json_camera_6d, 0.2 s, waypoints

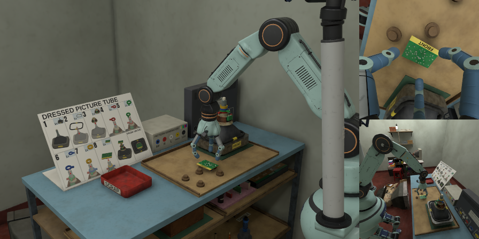R 116 138 1480, 1 94 35, -70 -24 67, 75, tips 0 -46 147, 39 23 146, -39 23 146. Base. Camera 722, 0 -94 -35
{"arm": {"position": [0.116, 0.138, 1.480], "rotation": [-0.710, 0.251, -0.658, -0.704, -0.237, 0.669], "gripper": 0.075, "thumb": [0.000, -0.046, 0.147], "index": [0.039, 0.023, 0.146], "middle": [-0.039, 0.023, 0.146]}, "base": [0.000, 0.000, 0.000]}

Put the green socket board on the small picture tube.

{"arm": {"position": [0.116, 0.156, 1.487], "rotation": [-0.709, 0.250, -0.660, -0.705, -0.241, 0.667], "gripper": 0.075, "thumb": [0.000, -0.046, 0.147], "index": [0.039, 0.023, 0.146], "middle": [-0.040, 0.023, 0.146]}, "base": [0.000, 0.000, 0.000]}
